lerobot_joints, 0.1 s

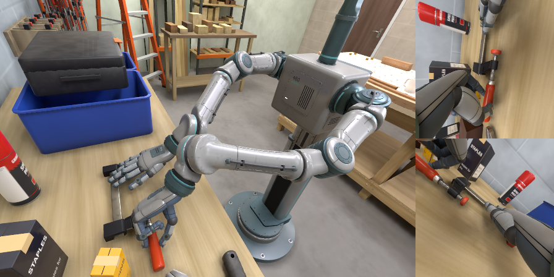R joints 102 -10 45 43 -83 -47 86, 754 62 -22, 21 0 -98, 98 -4 21, 26, tips 55 104 75, 27 140 93, 4 150 96, -17 141 93, -40 120 81. L joints 75 22 124 48 14 77 142, 780 259 21, 14 54 -83, -90 42 12, 2, tips 16 -33 120, 15 -70 123, 7 -32 76, -8 -29 69, -17 -30 59. Torso joints 786. Camera 802 468 470, -40 -68 -61, -89 44 9
{"right_j1.pos": 101.6, "right_j2.pos": -10.0, "right_j3.pos": 44.6, "right_j4.pos": 43.0, "right_j5.pos": -83.1, "right_j6.pos": -47.5, "right_j7.pos": 85.6, "right_grip.pos": 28, "right_thumb_x.pos": 55.0, "right_thumb_y.pos": 103.9, "right_thumb_z.pos": 74.5, "right_index_x.pos": 26.9, "right_index_y.pos": 139.9, "right_index_z.pos": 92.8, "right_middle_x.pos": 4.3, "right_middle_y.pos": 150.2, "right_middle_z.pos": 96.2, "right_ring_x.pos": -17.3, "right_ring_y.pos": 141.4, "right_ring_z.pos": 93.1, "right_little_x.pos": -39.9, "right_little_y.pos": 120.2, "right_little_z.pos": 81.3, "left_j1.pos": 75.4, "left_j2.pos": 22.3, "left_j3.pos": 123.9, "left_j4.pos": 48.2, "left_j5.pos": 14.3, "left_j6.pos": 77.3, "left_j7.pos": 142.1, "left_grip.pos": 2, "left_thumb_x.pos": 16.4, "left_thumb_y.pos": -33.4, "left_thumb_z.pos": 120.2, "left_index_x.pos": 15.1, "left_index_y.pos": -69.5, "left_index_z.pos": 122.7, "left_middle_x.pos": 6.8, "left_middle_y.pos": -32.0, "left_middle_z.pos": 76.1, "left_ring_x.pos": -7.9, "left_ring_y.pos": -29.0, "left_ring_z.pos": 68.7, "left_little_x.pos": -16.5, "left_little_y.pos": -30.1, "left_little_z.pos": 59.0, "t1.pos": 786.4}

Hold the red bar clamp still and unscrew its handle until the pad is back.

{"right_j1.pos": 100.7, "right_j2.pos": -10.0, "right_j3.pos": 45.5, "right_j4.pos": 41.8, "right_j5.pos": -81.7, "right_j6.pos": -48.0, "right_j7.pos": 83.6, "right_grip.pos": 25, "right_thumb_x.pos": 55.1, "right_thumb_y.pos": 103.8, "right_thumb_z.pos": 74.4, "right_index_x.pos": 26.9, "right_index_y.pos": 140.6, "right_index_z.pos": 92.3, "right_middle_x.pos": 4.4, "right_middle_y.pos": 144.6, "right_middle_z.pos": 102.8, "right_ring_x.pos": -17.3, "right_ring_y.pos": 141.4, "right_ring_z.pos": 92.1, "right_little_x.pos": -39.2, "right_little_y.pos": 120.7, "right_little_z.pos": 80.9, "left_j1.pos": 65.9, "left_j2.pos": 31.2, "left_j3.pos": 125.2, "left_j4.pos": 66.7, "left_j5.pos": 5.8, "left_j6.pos": 67.2, "left_j7.pos": 159.7, "left_grip.pos": 1, "left_thumb_x.pos": 16.5, "left_thumb_y.pos": -34.0, "left_thumb_z.pos": 119.9, "left_index_x.pos": 15.2, "left_index_y.pos": -68.5, "left_index_z.pos": 122.5, "left_middle_x.pos": 6.7, "left_middle_y.pos": -31.9, "left_middle_z.pos": 76.2, "left_ring_x.pos": -8.0, "left_ring_y.pos": -29.1, "left_ring_z.pos": 68.3, "left_little_x.pos": -16.2, "left_little_y.pos": -30.9, "left_little_z.pos": 58.9, "t1.pos": 786.2}
